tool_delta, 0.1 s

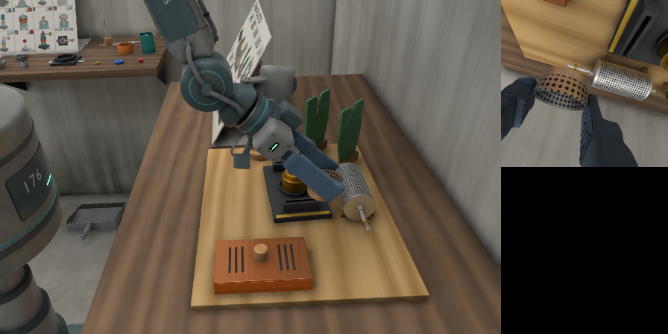R 115 385 571, 75 66 1, -2 0 100, 57. Base. Camera 1362, -2 55 84, 100 4 0

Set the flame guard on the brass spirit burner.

R504542485485500488486 B500500500
